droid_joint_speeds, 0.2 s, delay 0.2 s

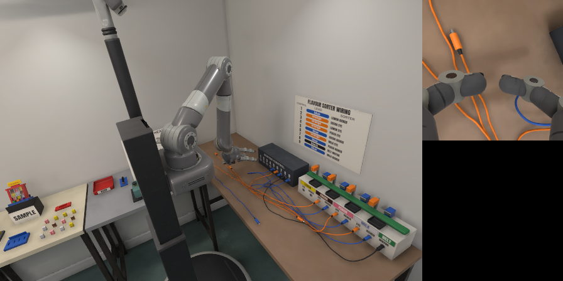R joints -25 53 5 133 11 -47 69, 468 264 91, 46 34 -82, 82 -52 24, 13, tips 0 -19 158, 30 125 157, 0 17 160, -30 124 157. Torso joints 925. Base. Camera -148 -779 882, 36 82 -45, 88 -46 -14

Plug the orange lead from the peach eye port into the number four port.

[0.40, 0.43, 0.08, -0.23, -0.82, -0.40, 0.13, 0.91, 0.000, 0.000, 0.000, 0.000, 0.000, 0.000, 0.000, 0.000, 0.000, 0.000, 0.000, 0.000, 0.000, 0.000, 0.000, 0.00]
